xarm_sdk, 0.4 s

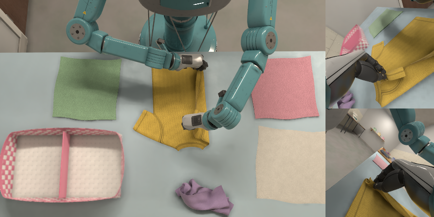R 380 57 814, -1 38 -92, -1 92 38, 0, tips 15 38 125, 21 49 125, 8 50 126. L 614 25 838, -1 11 -99, -6 99 11, 0, tips 16 -40 125, 23 -52 126, 3 -48 126. Base. Camera 843 -85 2042, -23 0 -97, 0 100 0
right.set_servo_cartesian([380.3, 57.0, 814.5, 157.5, -0.1, -179.2])
right.set_gripper_position(0)
right.move_thumb(14.5, 37.6, 125.0)
right.move_index(21.3, 49.0, 125.2)
right.move_middle(8.1, 50.3, 125.7)
left.set_servo_cartesian([613.5, 25.3, 838.4, 173.9, -0.2, -176.6])
left.set_gripper_position(0)
left.move_thumb(16.1, -40.0, 125.2)
left.move_index(22.5, -51.9, 126.0)
left.move_middle(3.5, -47.5, 125.6)
base.move(0.0, 0.0, 0.0)

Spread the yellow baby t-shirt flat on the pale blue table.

right.set_servo_cartesian([380.4, 51.6, 807.6, 153.4, 0.0, -179.2])
right.move_thumb(18.8, 70.6, 109.8)
right.move_index(18.5, 27.1, 114.0)
right.move_middle(5.1, 39.1, 119.9)
left.set_servo_cartesian([614.0, 11.8, 814.8, 172.4, -0.3, -177.6])
left.move_thumb(19.2, -73.8, 108.5)
left.move_index(18.3, -29.6, 115.0)
left.move_middle(5.3, -35.9, 118.8)
base.move(0.0, -0.1, 0.0)
